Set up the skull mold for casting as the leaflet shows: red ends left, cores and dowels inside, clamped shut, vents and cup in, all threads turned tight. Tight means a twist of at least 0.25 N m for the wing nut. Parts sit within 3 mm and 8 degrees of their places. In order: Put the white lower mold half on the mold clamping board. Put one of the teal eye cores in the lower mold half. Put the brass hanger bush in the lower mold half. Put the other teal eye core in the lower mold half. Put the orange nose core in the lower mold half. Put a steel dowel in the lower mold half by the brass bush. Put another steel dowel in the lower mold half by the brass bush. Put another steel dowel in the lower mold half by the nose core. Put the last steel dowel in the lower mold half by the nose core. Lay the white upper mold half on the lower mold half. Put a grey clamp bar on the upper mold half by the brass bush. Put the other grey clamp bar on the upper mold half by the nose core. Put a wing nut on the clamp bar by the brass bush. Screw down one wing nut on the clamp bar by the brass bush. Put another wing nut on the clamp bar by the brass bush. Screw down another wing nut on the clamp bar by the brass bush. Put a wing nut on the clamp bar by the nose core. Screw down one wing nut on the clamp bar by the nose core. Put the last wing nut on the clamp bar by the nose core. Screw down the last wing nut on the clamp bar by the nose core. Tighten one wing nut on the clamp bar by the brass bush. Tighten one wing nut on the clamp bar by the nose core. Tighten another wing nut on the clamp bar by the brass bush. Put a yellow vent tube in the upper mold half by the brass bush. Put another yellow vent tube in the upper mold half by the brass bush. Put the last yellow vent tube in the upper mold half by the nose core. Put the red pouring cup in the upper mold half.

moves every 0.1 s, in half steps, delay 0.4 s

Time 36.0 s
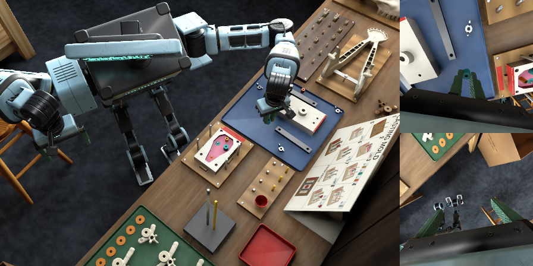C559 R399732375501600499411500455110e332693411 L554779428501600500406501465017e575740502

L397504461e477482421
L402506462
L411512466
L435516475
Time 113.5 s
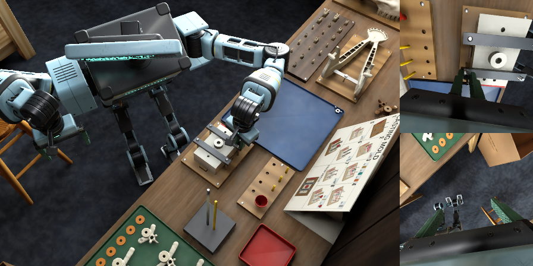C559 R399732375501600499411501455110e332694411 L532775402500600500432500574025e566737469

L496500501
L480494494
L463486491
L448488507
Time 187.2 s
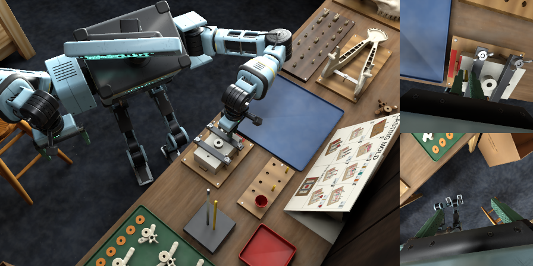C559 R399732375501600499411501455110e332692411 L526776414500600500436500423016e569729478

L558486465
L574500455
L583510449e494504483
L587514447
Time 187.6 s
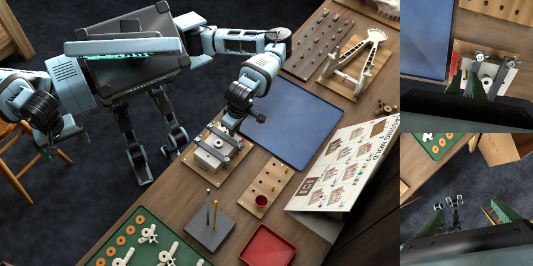C559 R399732375501600499411501455110e332692411 L530769411500600500436500423022e568727478

L589514446
L589516448
L589520446
L583524447
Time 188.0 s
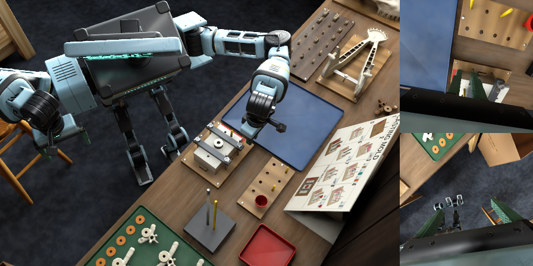C559 R399732375501600499411500455110e332692411 L550771400499600501436500423022e567729474

L577528451e474510454
L563526462
L542522475
L521514485
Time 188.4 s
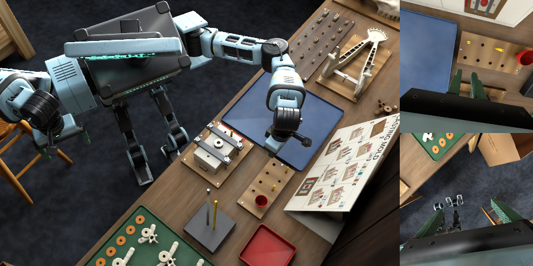C559 R399732375501600499411500455110e332692412 L568775388499600501436500423022e563732466

hold
hold
hold
Re502510502 L502524500
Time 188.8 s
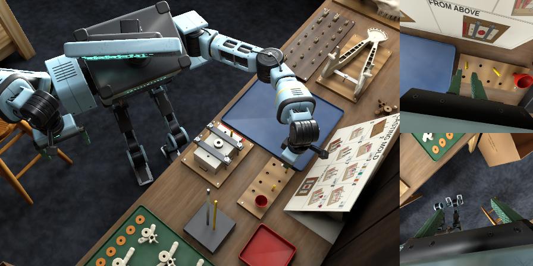C559 R399732375501600499411500455110e332692411 L576779384499600500436500424022e559734458

L502546500500498498500
L500554502
L500540500
L498528500
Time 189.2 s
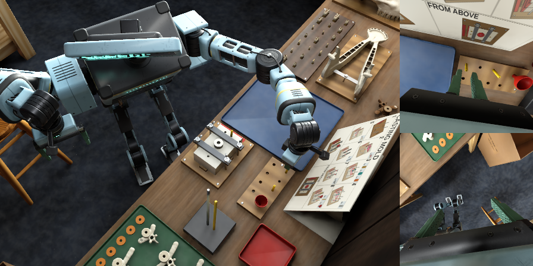C559 R399732375501600499411501455110e332693412 L576781383500600500436500423022e560735458

L500510500
hold
hold
L500500500500500500478
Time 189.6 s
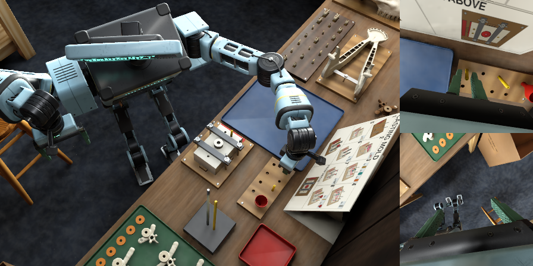C559 R399732375501600499411500455110e332694412 L576790384501600500436500423022e561740459

hold
hold
hold
L500496500
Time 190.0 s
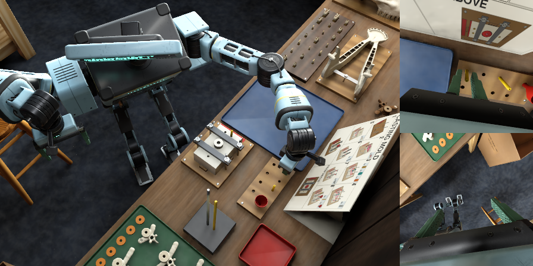C559 R399732375501600499411501455110e332694412 L576790384501600500436500423015e561740460

L500482500
L496466501
L480458512
L460458525
L442456537e519472543
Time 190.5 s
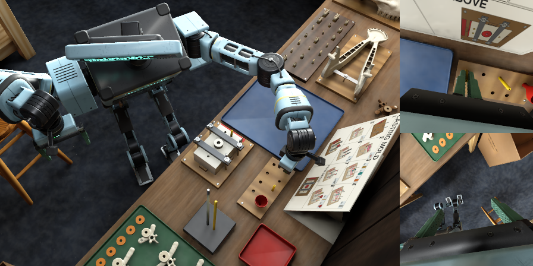C559 R399732375501600499411501455110e332694412 L576789384501600500436500423006e561740459

L430452544e518470547
L423450549e516472546
L421450550
L421450550
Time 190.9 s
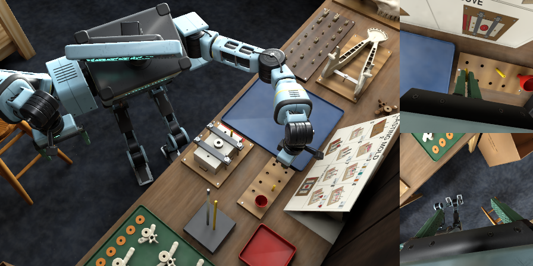C559 R399732375501600499411501455110e332693412 L570781387501600499436500423006e564735465

L420452548
L422450547
L422450547e497472515
L422456547e495468515
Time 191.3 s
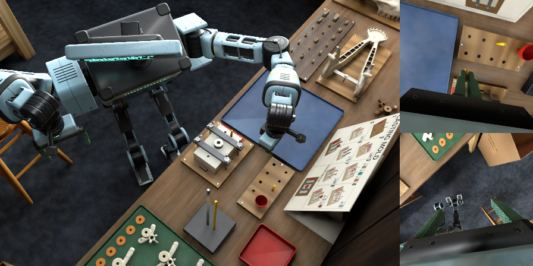C559 R399732375501600499411501455110e332694412 L554770398501600499436500423006e567730474

L424464547
L435486541
L446512532
L458542525
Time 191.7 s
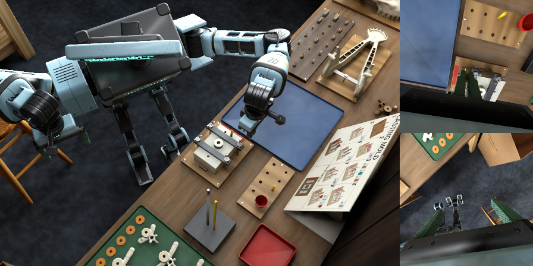C559 R399732375501600499411501455110e332693412 L535759409501600499436500423006e566724477

L467560519
L480556512
L491542506
L496522501
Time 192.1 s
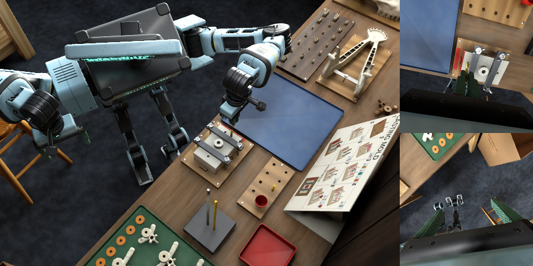C559 R399732375501600499411501455110e332693412 L524759416501600500436501423006e567723479

hold
L500500500
hold
hold
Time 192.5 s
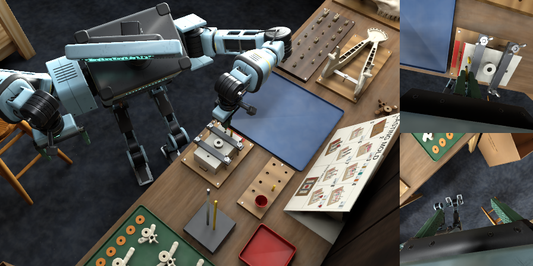C559 R399732375501600499411501455110e332693412 L521770419501600500436501423006e568727479

L500504500
L502510500
L502512500
L500510500e501498504
L500510500
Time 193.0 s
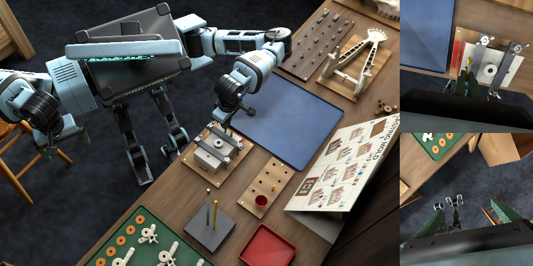C559 R399732375501600499411501455110e332693412 L521770419501600500436500423006e568728479

L500510500
L500510500
L500510500
L500510500
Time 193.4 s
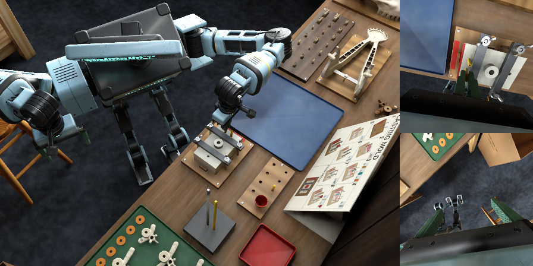C559 R399732375501600499411501455110e332694412 L521773419501600500436500423006e568728479

L502510500
L502510500
L500510500
L500508500
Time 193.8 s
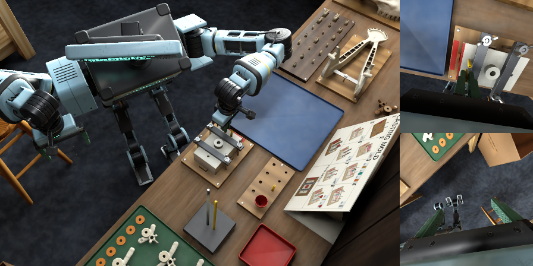C559 R399732375501600499411501455110e332694412 L521775419501600500436500423006e568729479

hold
hold
L500500500
hold
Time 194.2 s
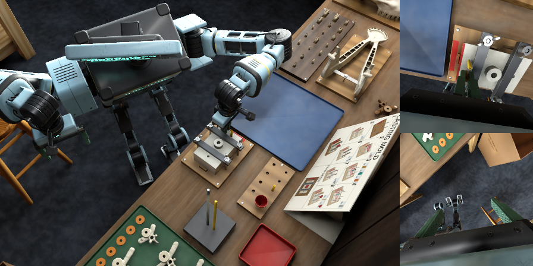C559 R399732375501600499411501455110e332694412 L521776419501600500436500423006e569730479

hold
hold
L500500500500500500510
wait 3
L500498500
L500488500
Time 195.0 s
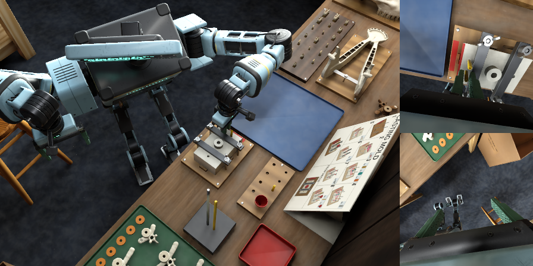C559 R399732375501600499411501455110e332694412 L521776419501600500436500423016e569730479

L500476500
L500464500
L500458500
L500462500
L500472500
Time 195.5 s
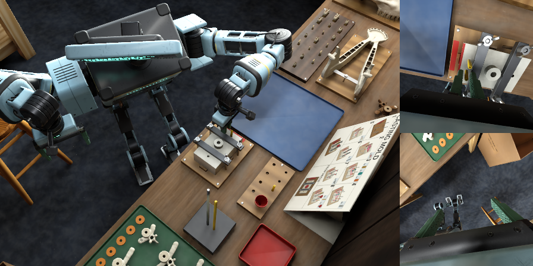C559 R399732375501600499411501455110e332694412 L521773419501600500436500423016e568729479

hold
hold
hold
L500500500 B501500497
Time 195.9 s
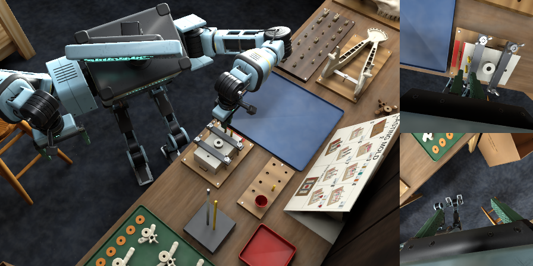C559 R399732375501600499411501455110e332694412 L521765419501600500436500423016e567726479

B504502486
B509505469
B513507456
B513507454
B510505465
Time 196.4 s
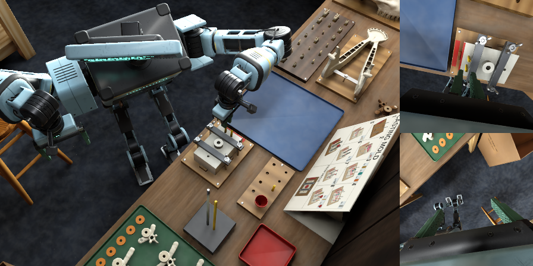C559 R398732375501600499411500455110e332694413 L520765418501600500436500423016e568725476

B504502484
hold
hold
hold
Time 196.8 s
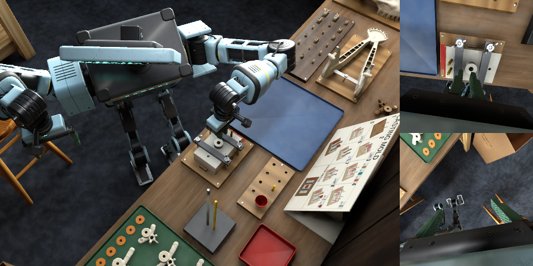C559 R388732376501600499406501466110e327694422 L515766404500600500427500432016e569725455

hold
hold
hold
L512496491
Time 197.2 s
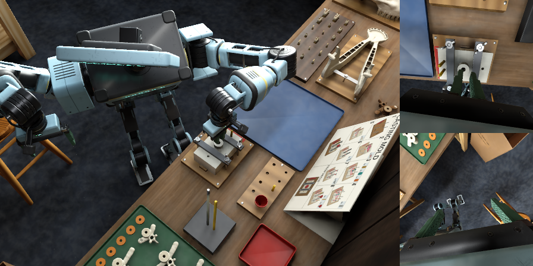C559 R387732377501600499405501468110e326694422 L514765403501600500426500433016e568725455

L528494480500498500506
L549494463500496500500
L567498451500494500500
L578506442500492500500
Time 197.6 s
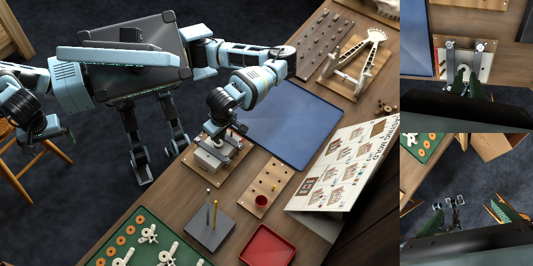C559 R387732377501600499405501468110e326694422 L514765402501600500426500433016e569726455

L583512439500490500500
L583518439500488500500e495508485
L583524437500488500500e492506483
L581528438500490498500
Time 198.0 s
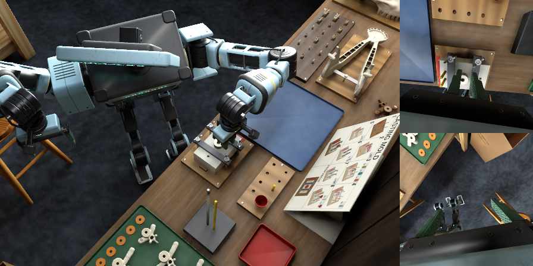C559 R387732376501600499405501468110e326694422 L526764393500600500428500430022e569728454

L581532440500490498500
L576538443498492498500
L569538448498494498500
L551532460
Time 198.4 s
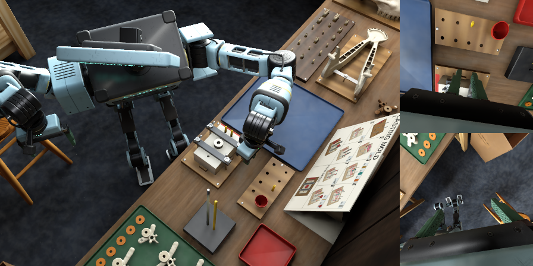C559 R387732377501600499405500468110e326694422 L545769378500600501435500424022e568730450

L531524475
L514514487
hold
hold
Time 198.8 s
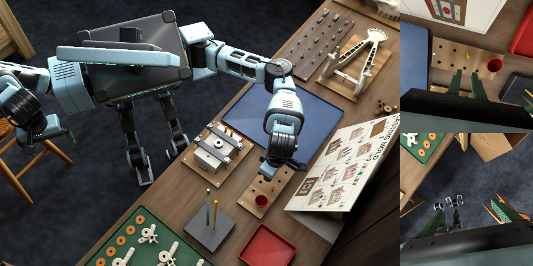C559 R387732376501600499405500468110e326694422 L559776369500600501439500421022e564735444

hold
L498510500500498500500
L498522502
L500536502
